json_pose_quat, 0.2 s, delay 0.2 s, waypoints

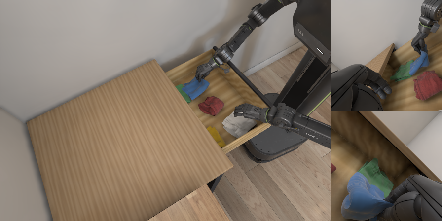R 472 -260 724, 26 -2 -96, 96 -7 26, 0, tips 12 35 106, 19 44 106, 3 42 107, -11 38 102, -23 40 92. L 434 77 852, 20 -29 -94, -54 77 -35, 30, tips 13 -18 105, 17 -61 105, 3 -61 105, -11 -61 102, -23 -63 92. Base. Camera 873 429 1802, -11 -48 -87, -92 38 -9
{"right": {"position": [0.472, -0.260, 0.724], "rotation": [0.098, 0.726, 0.675, 0.090], "gripper": 0.000, "thumb": [0.012, 0.035, 0.106], "index": [0.019, 0.044, 0.106], "middle": [0.003, 0.042, 0.107], "ring": [-0.011, 0.038, 0.102], "little": [-0.023, 0.040, 0.092]}, "left": {"position": [0.434, 0.077, 0.852], "rotation": [0.052, -0.296, 0.939, -0.168], "gripper": 0.030, "thumb": [0.013, -0.018, 0.105], "index": [0.017, -0.061, 0.105], "middle": [0.003, -0.061, 0.105], "ring": [-0.011, -0.061, 0.102], "little": [-0.023, -0.063, 0.092]}, "base": [0.000, 0.000, 0.000]}

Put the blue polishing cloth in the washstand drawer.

{"right": {"position": [0.436, -0.262, 0.704], "rotation": [0.033, 0.728, 0.684, 0.031], "thumb": [0.018, 0.077, 0.080], "index": [0.014, 0.019, 0.093], "middle": [0.005, 0.028, 0.099], "little": [-0.024, 0.041, 0.092]}, "left": {"position": [0.435, 0.078, 0.851], "rotation": [0.049, -0.303, 0.937, -0.166], "thumb": [0.012, -0.019, 0.105], "ring": [-0.011, -0.060, 0.102]}}
